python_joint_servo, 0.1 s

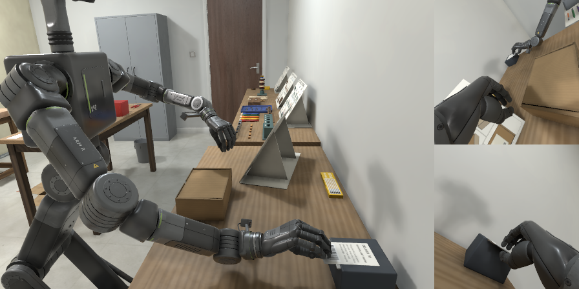R joints 42 28 -72 48 -77 -54 145, 672 -318 78, 88 -19 -44, 43 -9 90, 9, tips 15 34 124, 21 58 126, 4 59 125, -13 58 122, -27 60 109. L joints 37 66 -54 108 96 -30 -40, 447 213 152, 26 -24 -94, -49 80 -34, 9, tips 15 -35 124, 21 -59 125, 4 -59 125, -13 -60 122, -27 -61 109. Torso joints 378. Base. Camera 461 -898 535, -3 95 -31, 100 2 -4
right.servo_j([0.729, 0.491, -1.255, 0.835, -1.339, -0.939, 2.533])
right.gripper.move(0.009)
right.move_thumb(0.015, 0.034, 0.124)
right.move_index(0.021, 0.058, 0.126)
right.move_middle(0.004, 0.059, 0.125)
right.move_ring(-0.013, 0.058, 0.122)
right.move_little(-0.027, 0.060, 0.109)
left.servo_j([0.643, 1.155, -0.946, 1.889, 1.668, -0.516, -0.702])
left.gripper.move(0.009)
left.move_thumb(0.015, -0.035, 0.124)
left.move_index(0.021, -0.059, 0.125)
left.move_middle(0.004, -0.059, 0.125)
left.move_ring(-0.013, -0.060, 0.122)
left.move_little(-0.027, -0.061, 0.109)
torso.move(0.378)
base.move(0.000, 0.000, 0.000)

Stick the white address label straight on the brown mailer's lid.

right.servo_j([0.730, 0.489, -1.255, 0.833, -1.339, -0.938, 2.533])
right.gripper.move(0.002)
right.move_thumb(0.015, 0.037, 0.125)
right.move_index(0.021, 0.052, 0.126)
right.move_middle(0.004, 0.054, 0.125)
right.move_ring(-0.013, 0.053, 0.122)
right.move_little(-0.027, 0.055, 0.109)
